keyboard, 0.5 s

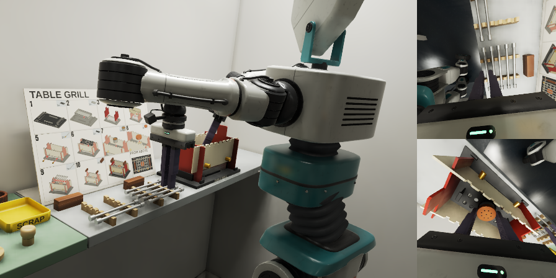R 22 284 1190, -31 95 2, -7 0 -100, 56. L -78 341 904, 0 100 0, -83 0 56, 14. Base. Camera 397, 2 21 98, 99 -12 0

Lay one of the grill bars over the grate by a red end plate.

R> r4 z15 L> f28 w1 j1
